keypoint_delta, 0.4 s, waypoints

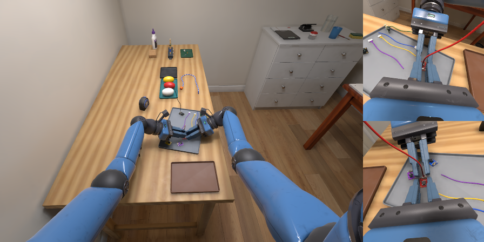R 35 685 566, -84 51 -16, -18 0 98, 21. L 6 667 562, 86 48 16, 18 1 -98, 14. Camera 707, 0 72 70, 100 0 0

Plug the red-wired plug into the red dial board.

R500500500496501521504501480 L496504501500499506502499494
